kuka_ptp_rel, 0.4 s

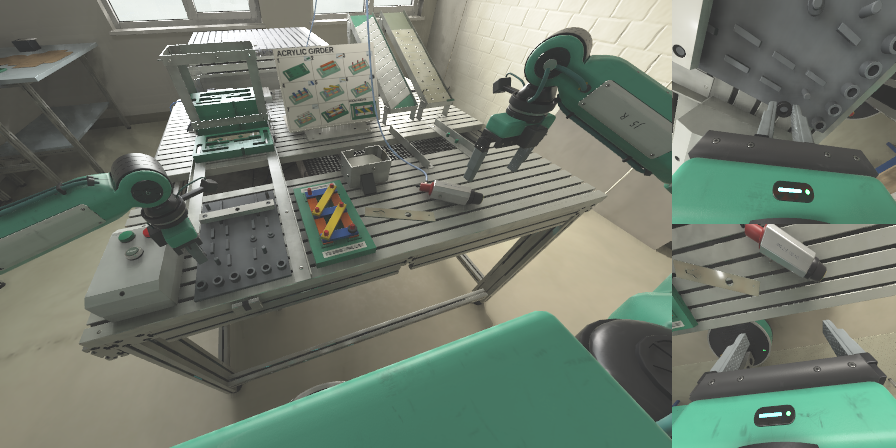R joints 79 83 -56 112 -83 112 -150, 449 -491 182, 0 -1 -100, 0 -100 1, 110. L joints 82 45 -81 113 87 -94 0, 525 184 40, -1 -2 -100, -93 -38 1, 22. Torso joints 494. Camera 130 -24 484, 65 -20 -74, -30 -95 0

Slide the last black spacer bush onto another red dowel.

R: PTP_REL {A1 -0.19, A2 0.11, A3 -0.11, A4 0.14, A5 -0.08, A6 -0.29, A7 -0.01}
L: PTP_REL {A1 3.38, A2 -9.51, A3 0.17, A4 -7.26, A5 2.00, A6 -1.95, A7 2.49}
L: GRIP(0.3)
SET_torso({t1 2.0})
